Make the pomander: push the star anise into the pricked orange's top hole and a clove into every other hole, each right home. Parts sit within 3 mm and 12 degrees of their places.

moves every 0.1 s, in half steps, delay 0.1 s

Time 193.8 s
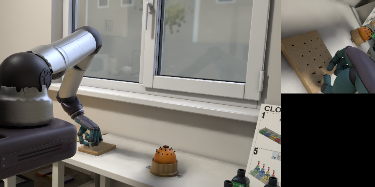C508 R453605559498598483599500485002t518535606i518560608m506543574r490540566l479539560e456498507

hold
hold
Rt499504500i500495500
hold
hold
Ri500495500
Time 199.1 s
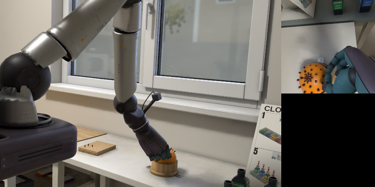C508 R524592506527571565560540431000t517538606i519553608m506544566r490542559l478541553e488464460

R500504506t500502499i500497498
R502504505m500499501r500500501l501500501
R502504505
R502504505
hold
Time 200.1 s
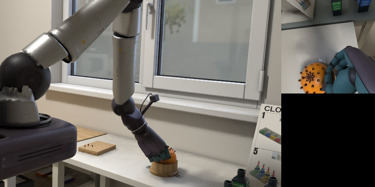C508 R524593507531571563559537428000t517538606i519553608m506543567r490542560l479541554e488466463

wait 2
Ri500498499m500500501
Rt500501500i500499500
R499498497t500499500i500501500m500500499
Rt500497500i500503500m500500499
Rt500495500i499505500
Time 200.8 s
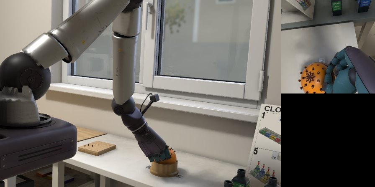C508 R524593507531571563559537428000t517538606i519553608m506543567r490542560l479541554e488466463

Rt500498500i499506500m500500502r500499501l500500501
Rt500499500m500501503r500500502
Rm500501504r500500503l500500503
Rm500501504r500500503l500500502
R498496495m500500502
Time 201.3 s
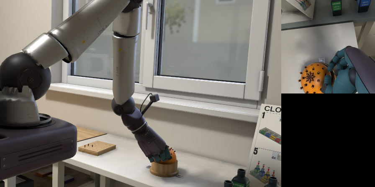C508 R524593507531571563559537428002t517535606i518560608m506544570r490541562l478540556e488466463

R495492490498500499500m500500502r500500502l500500502
R490486486496496499500m500500502r500500502
R485480484492490497500
R472478490488482498500m500500502r500499501l500499501
R457474501484474496500
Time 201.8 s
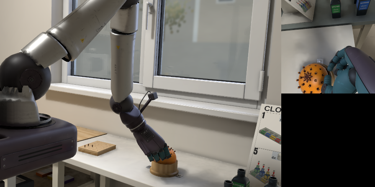C508 R523591505530573562561535429003t517534606i518560608m507544573r490541565l478540559e487464462

R444478520481468495500
R436482536477464494500l501499500
R433490548475462493500
R435494555475460493500
R436496557475460493500
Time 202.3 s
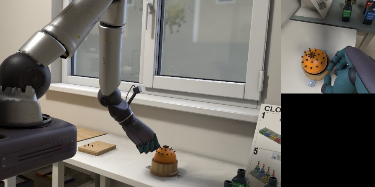C508 R510587511519581555578522442003t517534606i518560608m507544574r490540566l479539559e479459465

R438498558475460493500
R438498558475460493500
R439500561475460493500
R439500561475460493500
R441502561475460493500
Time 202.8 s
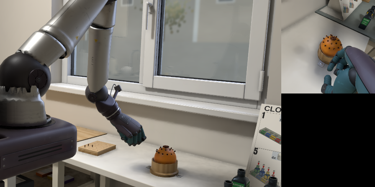C508 R496588523509590543593508465003t517534606i518560608m507544574r490540566l479539559e472460472

R441502561475460493500
R441504561475462493500
R441504561475462493500
R440504563475460493500
R440504563476460495500
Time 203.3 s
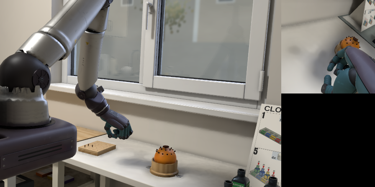C508 R483589536503596527600499493003t517534606i518560608m507544574r490540566l479539559e466463480

R440506563476460495500
R441508561477462494500
R441510561475460493500
R441510561475460493500
R443512562475460493500
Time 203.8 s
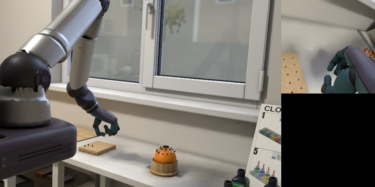C508 R471591549503600509597495523003t517534606i518560608m507544574r490540566l479539559e462468487

R441518561477460494500
R444524560477462494500
R451532552477464494500
R461536541479468494500
R473536526484474496500
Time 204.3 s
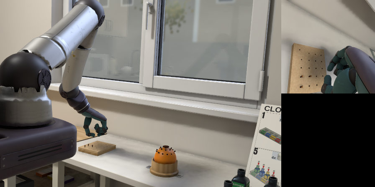C508 R459596562507599492587498550003t517534606i518560608m507544574r490540566l479539559e458477496

R486532514490480498500
R494520504494488498500
hold
hold
hold
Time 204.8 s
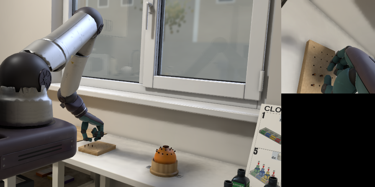C508 R456601564511598486581500559003t517534606i518560608m507544574r490540566l479539559e457483500

R501508498
R501516498
R501522496
R501518498
R501514496
